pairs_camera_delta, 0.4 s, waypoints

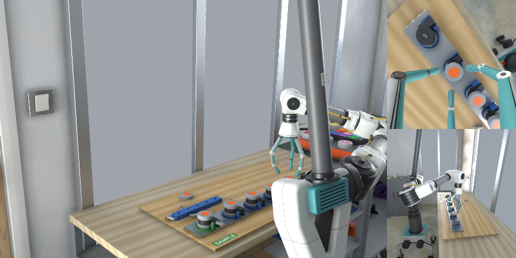R 378 167 1769, 2 97 24, -43 22 -87, 66, tips 0 -37 199, 39 21 200, -32 18 199. Base. Camera 742, 1 -96 -28

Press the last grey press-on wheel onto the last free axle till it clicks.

position x=-168 y=-12 z=-23 rotation rx=+1.3 ry=-1.2 rz=-0.1 grip=-2 thumb thumb_x=+0 thumb_y=+0 thumb_z=+0 index index_x=-6 index_y=-3 index_z=+0 middle middle_x=+0 middle_y=+1 middle_z=+0 | base forward=+0 left=+0 turn_left=+0.0
